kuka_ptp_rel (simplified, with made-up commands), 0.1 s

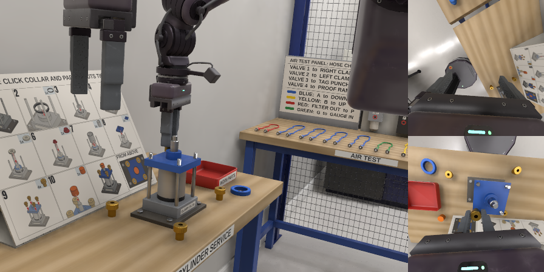R joints 111 18 -128 91 -59 20 -29, 514 -97 144, 0 0 -100, -18 98 0, 23. L joints 141 60 -128 124 -84 23 27, 392 273 286, 0 0 -100, 86 -50 0, 110. Torso joints 786. Base. Camera 27 678 358, 45 -87 -21, -88 -48 8

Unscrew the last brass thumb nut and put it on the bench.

R: PTP_REL {A1 1.01, A2 -0.73, A3 -1.43, A4 0.29, A5 1.31, A6 0.79, A7 -10.88}
R: GRIP(0.3)
L: PTP_REL {A1 0.07, A2 0.07, A3 -0.01, A4 0.00, A5 -0.06, A6 0.03, A7 -0.07}
